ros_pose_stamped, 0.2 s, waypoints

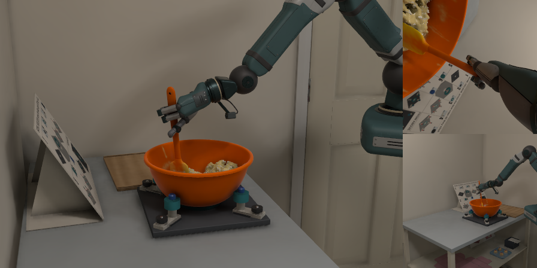R 639 398 261, 95 -3 -32, 2 100 -4, 0, tips 64 96 80, 22 53 78, 5 53 81. Base. Camera 29 1611 606, 36 -89 -28, -93 -38 0
pose: {position: {x: 0.6391, y: 0.3976, z: 0.2606}, orientation: {x: -0.006, y: 0.813, z: -0.023, w: 0.582}}
gripper: {position: 0.0000}
thumb: {thumb_x: 0.0641, thumb_y: 0.0956, thumb_z: 0.0798}
index: {index_x: 0.0223, index_y: 0.0529, index_z: 0.0779}
middle: {middle_x: 0.0050, middle_y: 0.0532, middle_z: 0.0810}
base: {forward: 0.0000, left: 0.0000, turn_left: 0.000}

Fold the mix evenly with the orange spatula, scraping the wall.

pose: {position: {x: 0.6390, y: 0.3982, z: 0.2713}, orientation: {x: -0.011, y: 0.818, z: -0.031, w: 0.575}}
thumb: {thumb_x: 0.0637, thumb_y: 0.0960, thumb_z: 0.0798}
index: {index_x: 0.0223, index_y: 0.0529, index_z: 0.0777}
middle: {middle_x: 0.0050, middle_y: 0.0529, middle_z: 0.0807}
